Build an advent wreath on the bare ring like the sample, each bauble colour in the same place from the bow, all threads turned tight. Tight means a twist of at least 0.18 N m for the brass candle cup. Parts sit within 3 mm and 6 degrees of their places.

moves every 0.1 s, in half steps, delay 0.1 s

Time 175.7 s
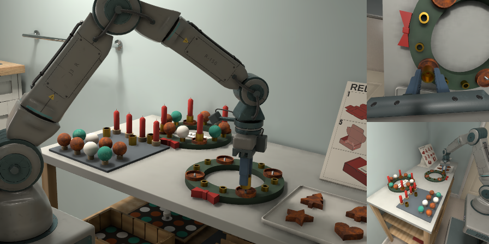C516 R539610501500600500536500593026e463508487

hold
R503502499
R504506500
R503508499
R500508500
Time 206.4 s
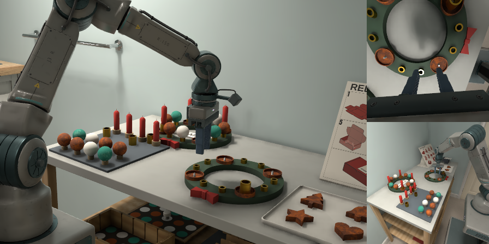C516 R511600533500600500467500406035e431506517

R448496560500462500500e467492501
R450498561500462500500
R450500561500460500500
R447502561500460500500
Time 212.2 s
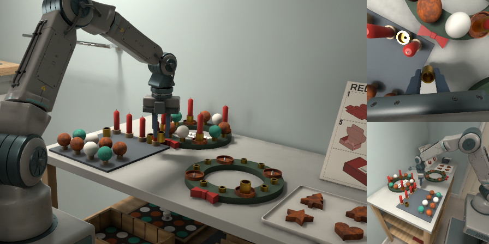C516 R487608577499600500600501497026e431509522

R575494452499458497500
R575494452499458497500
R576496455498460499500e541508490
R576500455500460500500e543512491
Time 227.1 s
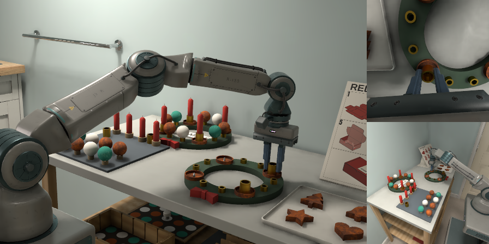C516 R563614531500600500416500555025e475547527

R500500500
hold
R501502498500490500500
R497500501500452500500
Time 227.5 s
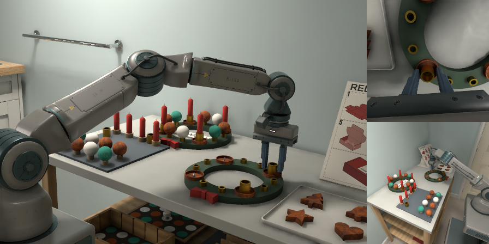C516 R563614532500600500416500554035e475547526

R497498501500414500500
R498498499498394499500
R500500500498390499500
R500500500498388499500e502488489
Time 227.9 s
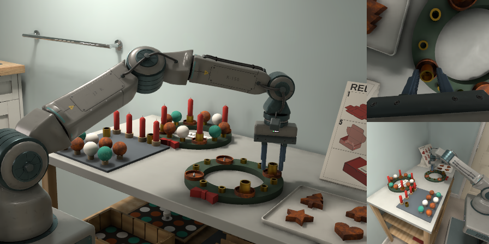C516 R563614532500600500400500497035e475543524

R501498498500388500500
R498500499499390502500
R500500500497390501500
R500500500498390499500
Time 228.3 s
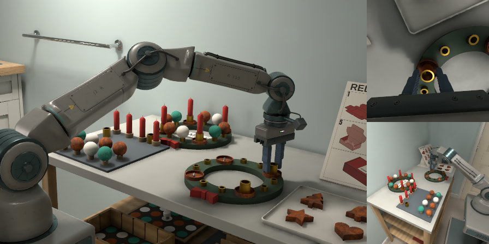C516 R563614532500600500432500427035e476541521

R500500500500388500500e503488488
R498498499499388502500
R500500500497390501500
R500500500498390499500
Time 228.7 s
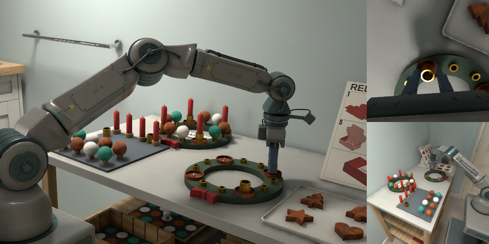C516 R563614532500600500504500400035e477538518

R500500500498390499500
R500498500500390500500
R500500500499388502500
R501500498497388501500
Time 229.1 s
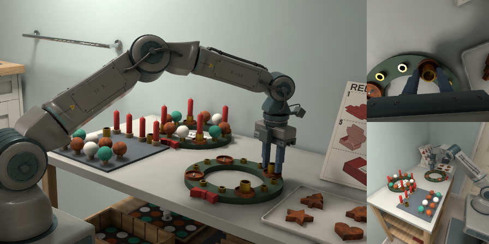C516 R563614532500600500573500432035e478536513

R500500500498390499500e504494486
R500498500498390499500
R501500498498390499500
R500500500500390500500
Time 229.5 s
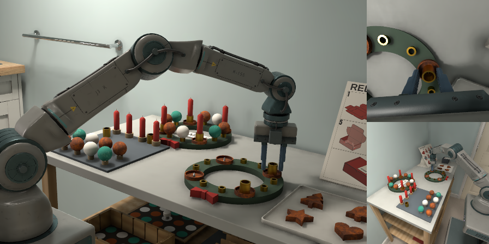C516 R563614532500600500600500503035e480534510

R500500500499390502500
R500498500497388501500
R500500500498398499500
R500500500500438500500
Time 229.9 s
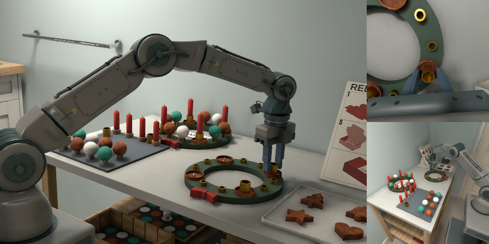C516 R563614532500600500568500573035e481533505

R500500500500476500500
hold
hold
R498500499500502500495
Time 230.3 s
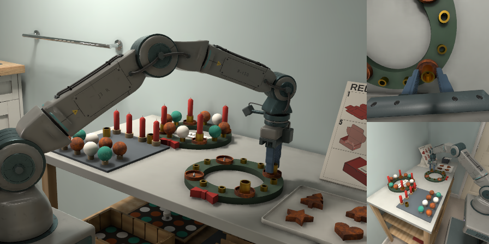C516 R563614532500600500553500585035e482533504

hold
R500500500500500500495
hold
R500500500500500500495
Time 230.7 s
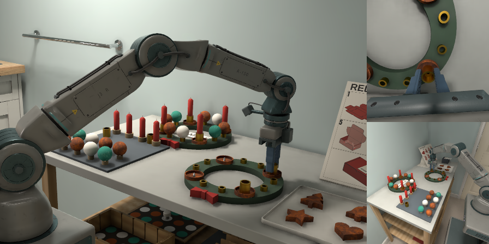C516 R563614532500600500554500584025e482533504

hold
R500500500500510500495
R500500500500548500504
R500500500502586501500e491504523
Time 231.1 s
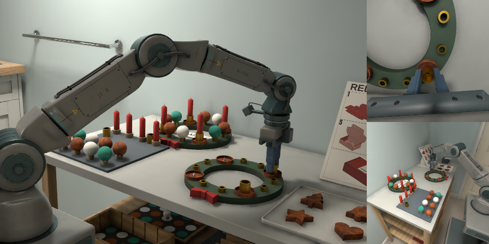C516 R563614532500600500558500581024e481533505

R498500499503608499500
R498500499503610499500
R498500499503610499500
R498500499503610499500
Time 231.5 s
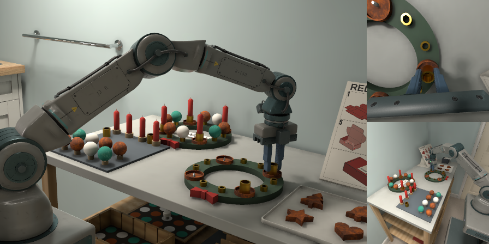C516 R563614532500600500598500521024e480534510

R498500499503612499500
R498500499501612498500
R496500500500612500500e490510524
R496500500501610498500
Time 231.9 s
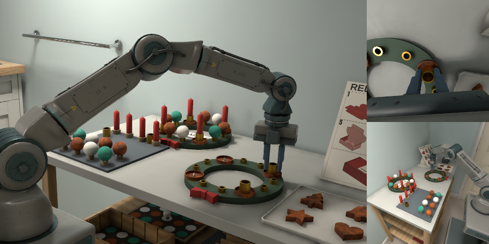C516 R563614532500600500583500445024e479536514

R496500500503610499500
R496500500502610501500
R496500500502612501500
R496500500502612501500e493514524
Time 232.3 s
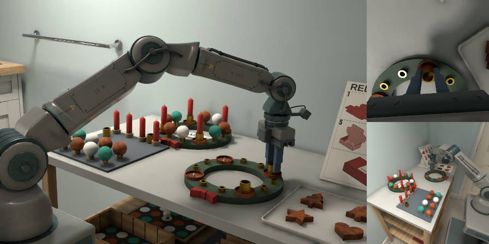C516 R563614531501600500520500402024e477538517

R496500500502612501500
R495500501502610501500
R495500501502610501500
R496500502503610499500
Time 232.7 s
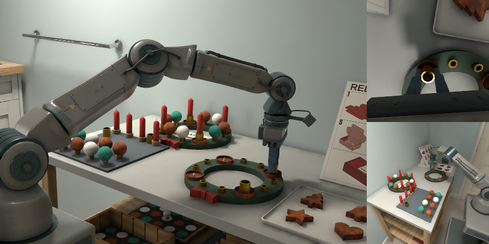C516 R563614531500600499445500416024e476541521

R496500502503610499500
R496498502503612499500e494516517
R496498502503612499500
R496498502504610498500
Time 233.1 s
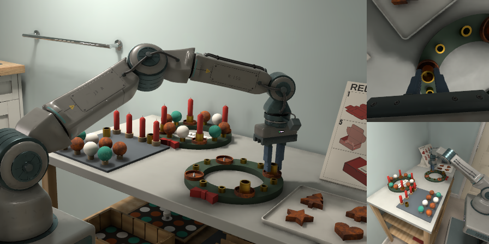C516 R563614531500600499402500480024e476545524

R496498502504610498500
R498498503503600499500
R499498502501564498500
hold
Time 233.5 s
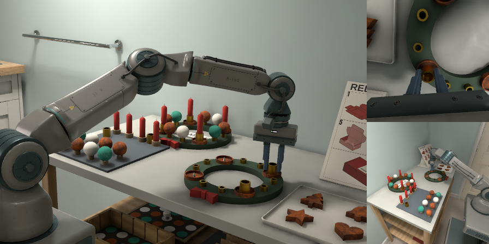C516 R563614531500600499413500550024e475546526

hold
R499498502501500498511
hold
R499500502501498498500
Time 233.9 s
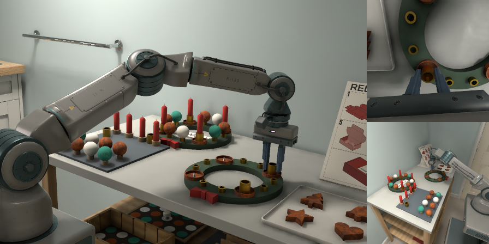C516 R563614532500600500416500554035e475546526

R500500500500472500500e499500502
R500500500500430500500
R501500498498400499500
R499500497498390499500
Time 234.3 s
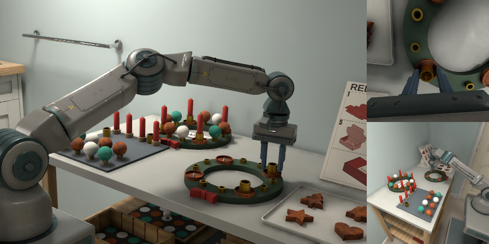C516 R563614532500600500403500526035e475545526

R500500500497388501500e503488488
R500498500499388502500
R501500498499390502500
R501500498500390500500
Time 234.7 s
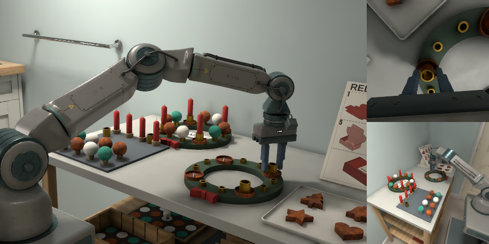C516 R563614532500600500414500450035e476542522

R500500500498390499500e501488487
R500498500498390499500
R499500502497388501500
R500498500499388502500
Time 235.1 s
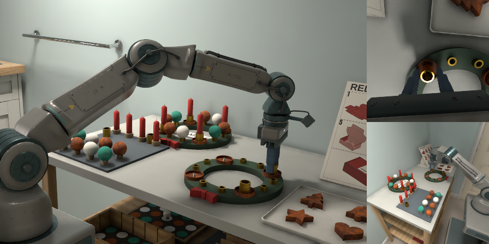C516 R563614532500600500474500403035e477539519

R500500500500390500500
R500500500500390500500e504490486
R500500500498390499500
R500500500498390499500
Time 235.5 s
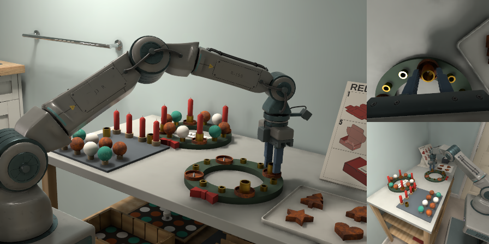C516 R563614532500600500550500413035e478537515

R501500498498390499500
R499498497497388501500
R500500500497388501500
R500500500498390499500
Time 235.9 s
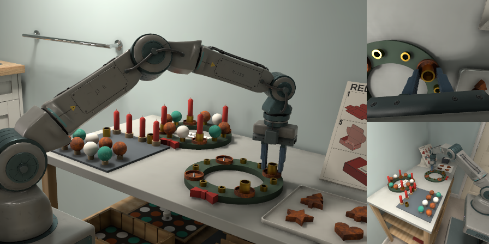C516 R563614532500600500597500474035e479535511

R500500500500390500500e505494484
R500498500499390502500
R500500500497390501500
R500500500498390499500
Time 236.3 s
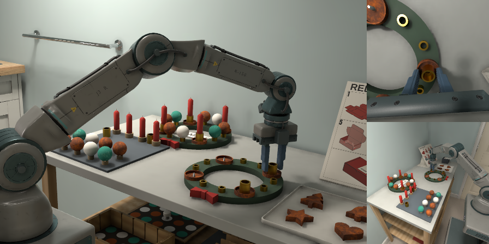C516 R563614532500600500587500550035e481534507

R500498500500416500500
R500500500500458500500
hold
hold
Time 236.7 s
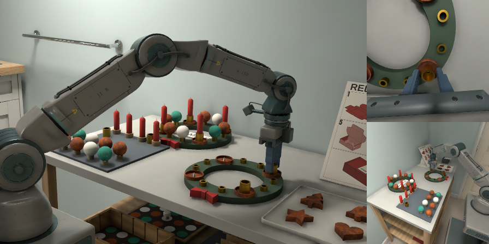C516 R563614531500600500554500584035e481533505

R500500500500500500495
R500500500
R500500500500500500495
hold
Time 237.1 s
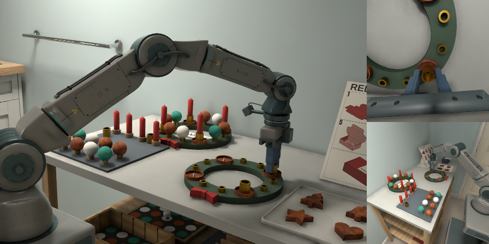C516 R563614532500600500553500584025e481533505

R500500500500502500495
hold
R500500500500500500495
R500500500500526500504
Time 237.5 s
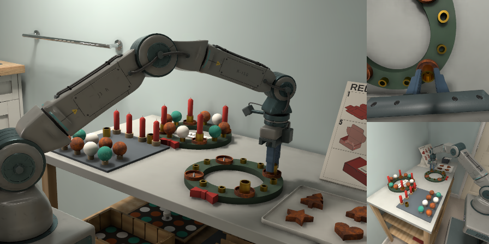C516 R563614532500600500554500584024e481533505

R500500500500570500500
R500500500503600499500
R498500499503610499500
R498500499503612499500
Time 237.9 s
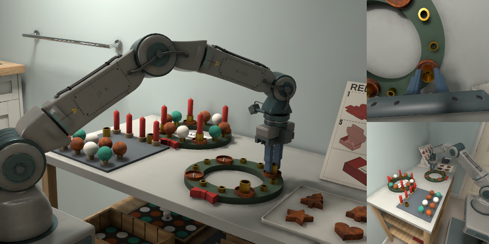C516 R563614532500600500588500548024e480534508

R498500499503612499500e489506526
R498500499503610499500
R498500499501610498500
R498500499501612498500
